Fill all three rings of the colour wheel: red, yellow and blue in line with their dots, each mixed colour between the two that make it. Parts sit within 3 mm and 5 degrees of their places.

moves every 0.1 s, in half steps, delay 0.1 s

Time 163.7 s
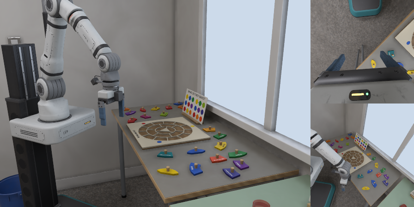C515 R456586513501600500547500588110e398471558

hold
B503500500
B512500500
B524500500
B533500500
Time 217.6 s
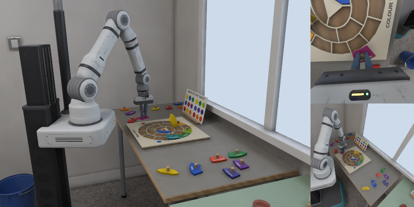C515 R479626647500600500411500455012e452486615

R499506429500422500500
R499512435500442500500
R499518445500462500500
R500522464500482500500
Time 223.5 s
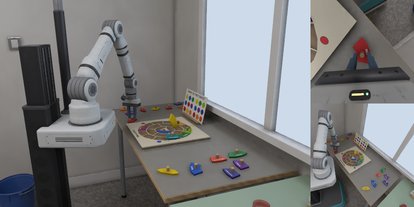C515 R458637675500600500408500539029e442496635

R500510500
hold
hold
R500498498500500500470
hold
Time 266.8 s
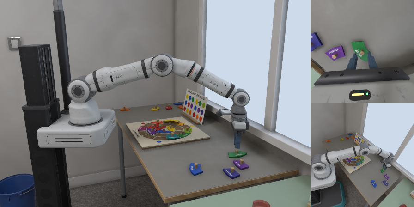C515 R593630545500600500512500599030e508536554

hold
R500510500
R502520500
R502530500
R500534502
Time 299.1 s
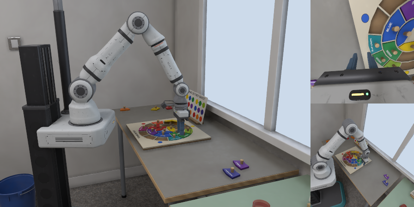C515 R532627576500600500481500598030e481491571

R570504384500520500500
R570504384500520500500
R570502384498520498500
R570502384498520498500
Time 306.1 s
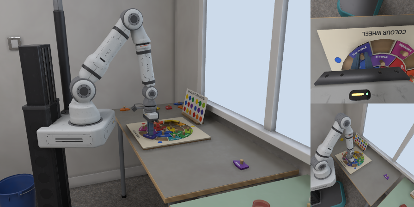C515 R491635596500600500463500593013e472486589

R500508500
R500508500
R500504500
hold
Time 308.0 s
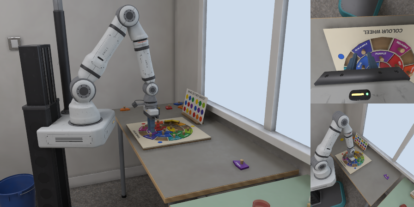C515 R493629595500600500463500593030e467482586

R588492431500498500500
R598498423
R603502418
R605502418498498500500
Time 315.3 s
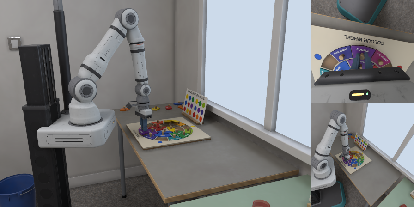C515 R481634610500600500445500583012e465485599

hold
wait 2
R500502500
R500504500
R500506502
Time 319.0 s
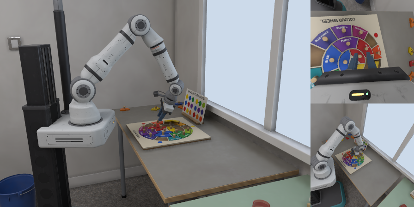C515 R504621625461582541493453588025e480493588

R553504533547542485500
R548506528540542478500
R542508525532542475500
R535510520523538473500
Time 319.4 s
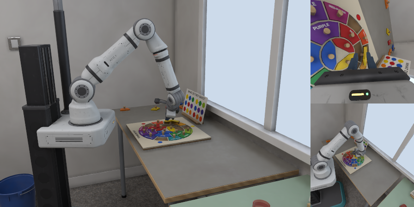C515 R516621632491565576510425565025e487498580

R528512517514532476500
R518514511507524483500
R511514508502516488500
R506508503
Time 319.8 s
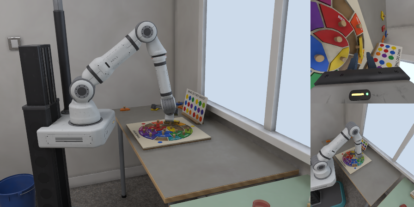C515 R521624634512559580511419558025e489500582

R500504502500502498500
hold
R498500500
hold
hold
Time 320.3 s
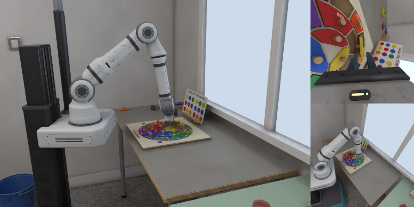C515 R521625635514559580510419558025e489501582

R502508511
R505516521
R506522527502500500500
R506522527502500498500
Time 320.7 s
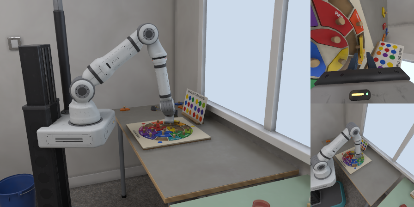C515 R522627638514559580511419558025e490503584

R504520525
R503514521
R502510514
R503506509
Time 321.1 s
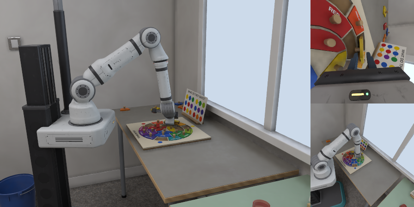C515 R523631642515558580510418557025e492507588

R501502504502500500500
hold
hold
R500500498500500500474
hold
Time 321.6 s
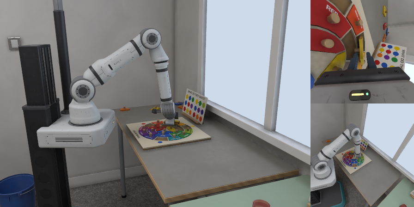C515 R523631643514557581510418556025e493508589

hold
hold
hold
hold
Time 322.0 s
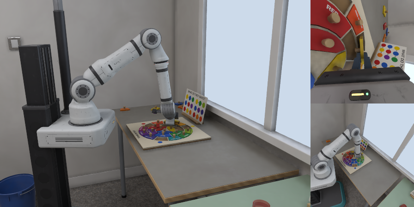C515 R523631643514557581510418556008e493508589

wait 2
R499492496
R497482491
R498468489
R498456489
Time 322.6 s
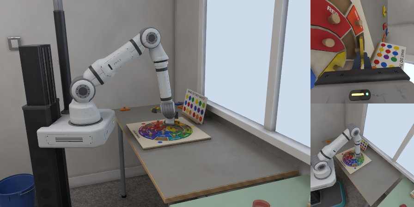C515 R523630642514557581510418556008e492507588

R497444491
R497436491
R500440490501506506500
R502450488503514517500
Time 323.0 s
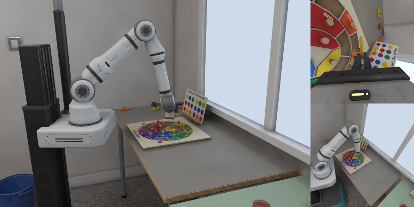C515 R522619640515557581510418556008e486498585

R505462481508524528500
R509470471510534538500
R508478461513542547500
R510484453514546551500
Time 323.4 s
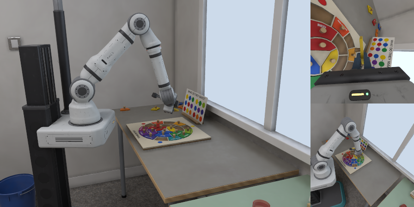C515 R523610636517557580535420549008e480491581

R513490445518552554500
R514494437521556558500
R515498432524560563500
R518502428526564565500
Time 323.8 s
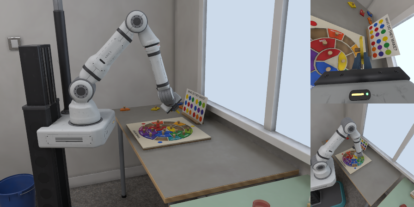C515 R526608625525555580577438519008e479489574

R519508422530566566500
R518512418534568566500
R518516416536568565500
R520520416538568565500
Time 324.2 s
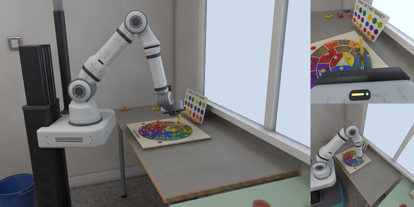C515 R530609608536553577593483467008e480490564

R520524414542568564500
R520526412545566562500
R520526414545566558500
R518528418546564556500
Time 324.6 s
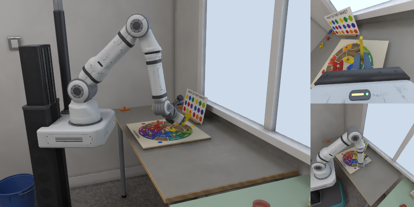C515 R534614590549550571562538431008e484495552

R517530422546560550500
R519530424545556546500
R516530428544552544500
R515530436542550539500
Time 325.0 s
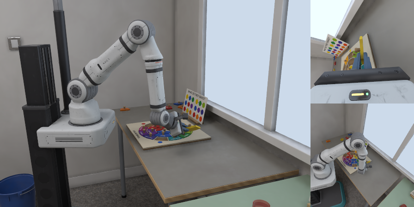C515 R538620573560548564509575435008e486501541

R514530441537544532500
R510528449532538528500
R509524457523528518500
R507522467514520510500
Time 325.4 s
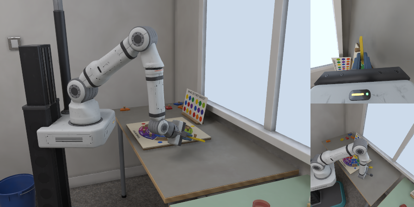C515 R541626560567548557470588462008e488507532

R506520477507510505500
R503516484502506500500
R501508492
hold
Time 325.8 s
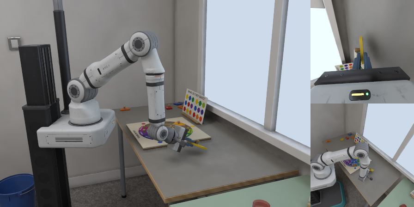C515 R543631554570547553463588472008e489512528

R500500502
hold
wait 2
R500506500
R500514500
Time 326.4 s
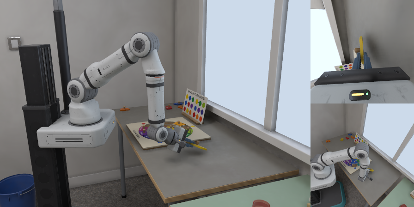C515 R543631554571547553463588471008e490513528

R500516500
R500512500
hold
R500504500
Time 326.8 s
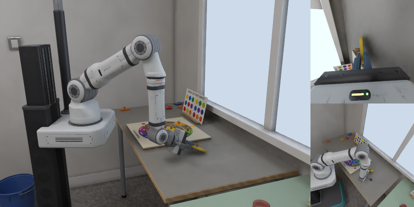C515 R543634554571547553463588472008e491515528

hold
hold
hold
R500498500500500500522
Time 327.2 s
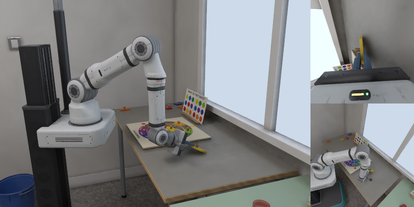C515 R543635554571547553463588471008e491516527

hold
hold
hold
hold
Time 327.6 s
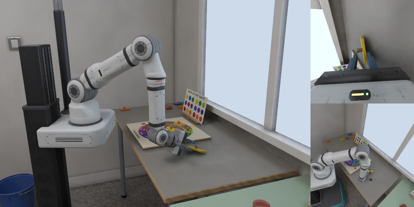C515 R543634554571547553463588471030e491515528

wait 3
R498502498499500504500
R494506497495500507500
R493504495490500513500
R491504494487500516500
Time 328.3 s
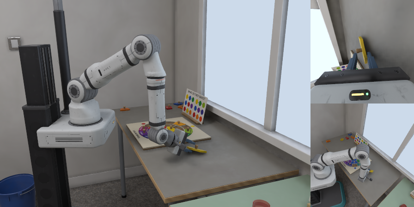C515 R542635554569551552460586469030e491515528

R489502492487500520500
R487502490484500522500
R486502490484500522500
R485504491485500520500
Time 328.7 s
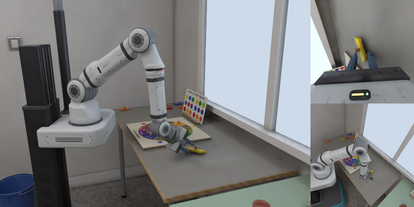C515 R540636552561565545448576461030e488508532

R487502492487500516500
R491500492490500513500
R495500495495500507500
hold
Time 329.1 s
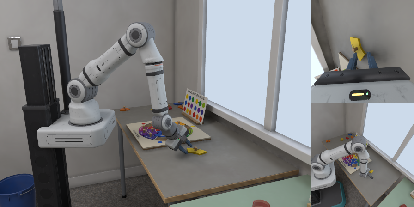C515 R537636550553575539440566455030e486503535

hold
hold
R498486500
R496474497500496500500
R496472497492480497500
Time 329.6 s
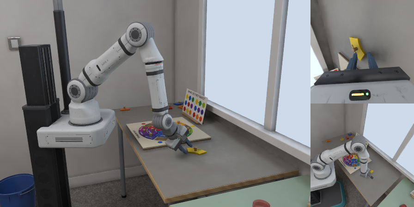C515 R537636550553575539440566455030e485502536

R500480498485460491500
R504486501480444487500
R504488503476436484500
R506490503473428479500
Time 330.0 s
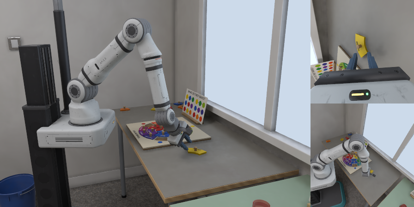C515 R537631550546576545458564435030e482499535

R508490503471420477500
R510492504471414477500
R510492504469410477500
R510496504470406475500
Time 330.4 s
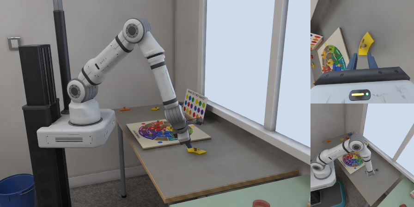C515 R539629551531580551512550414030e483499536

R511496506470404473500
R512498504470402473500
R511498506470400473500
R512500504472400475500
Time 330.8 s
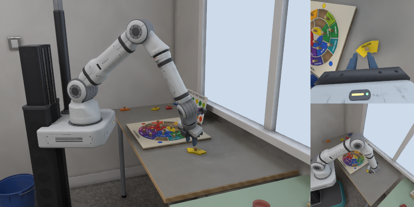C515 R541628552512588547575523438030e485500541

R512500504473402477500
R510502504473404477500
R510502504473406479500
R510502504475410482500
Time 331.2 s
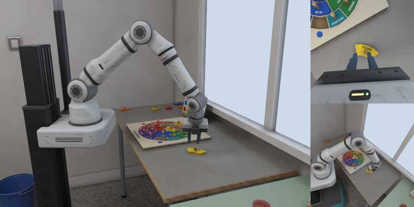C515 R544628553499595532600500502030e488500547

R510504504476416484500
R508506503478422488500
R506506503479430491500
R504506501481438491500
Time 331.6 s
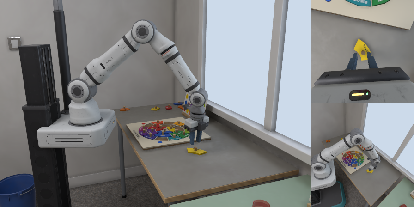C515 R546629553497599512579495562030e489500554

R502504500485448493500
R500502500490470496500
hold
R500500500
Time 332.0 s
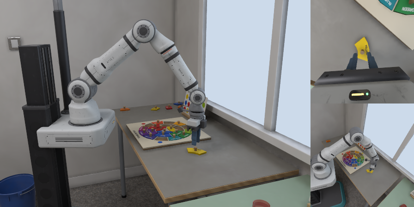C515 R546630554499600501551500586030e489499559

hold
hold
hold
R498510500
R500522500
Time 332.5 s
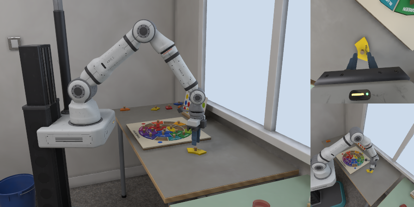C515 R546630554500600500551500586030e489499559

R500532500
R500534500
R500528500
R500518500
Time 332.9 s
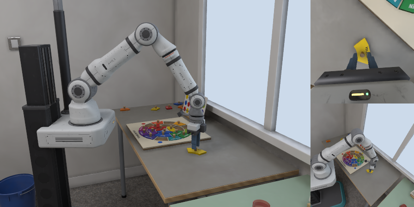C515 R546637554499600500551500586030e493504558

R500510500
hold
hold
R500498500500500498470
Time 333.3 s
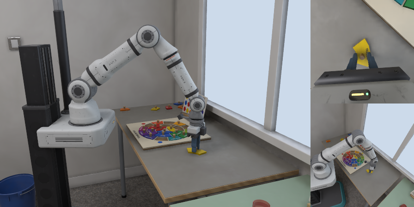C515 R546639554499600500551500586030e493505558

hold
hold
hold
hold
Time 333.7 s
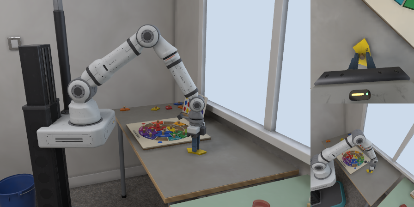C515 R546639554500600501551499586017e493505558

hold
hold
hold
R500480502
R498460510
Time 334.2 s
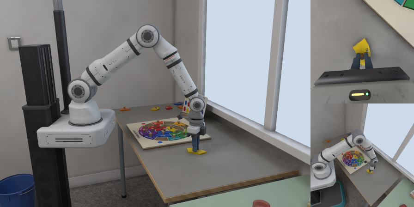C515 R546638554500600501551499586013e493505558

R492442539498502500500
R484440572498506502500
R479456606500518502500
R473480625502530500500
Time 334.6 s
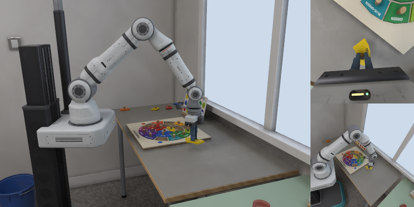C515 R544627564500600499554500584012e487497563

R472494633500542500500
R472498633500552500500
R472500633500556500500
R472502633502556500500
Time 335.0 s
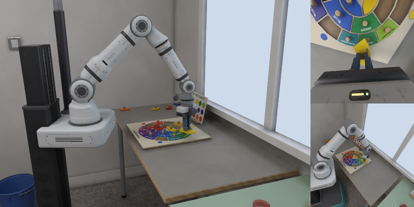C515 R538625592500600499578500562012e483494579

R472504633502552500500
R473508627500544500500
R477518604500528500500
R484528574502516500500
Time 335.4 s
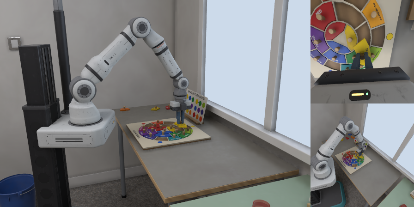C515 R532627620500600499595500532012e480495594

R491530541
R497528518
R499520504
R500512500
